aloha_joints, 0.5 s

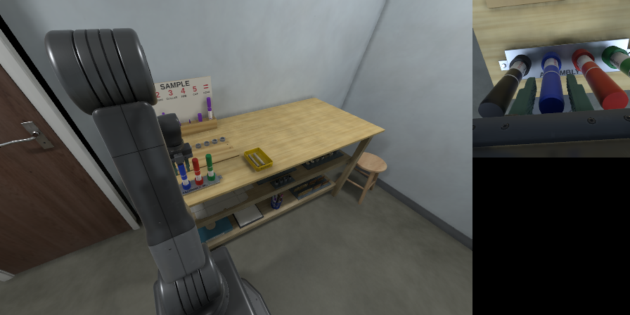R joints 1 28 96 0 57 0, 488 -73 941, 0 0 -100, -2 -100 0, 41. Torso joints 421. Base. Camera -93 -39 1471, 68 -35 -65, -46 -89 0
[0.017, 0.484, 1.669, -0.001, 0.991, 0.006, 0.37, 0.421, 0.000, 0.000, 0.000]

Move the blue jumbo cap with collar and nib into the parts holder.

[0.016, 0.497, 1.678, -0.001, 0.969, 0.008, 0.01, 0.421, 0.000, 0.000, 0.000]
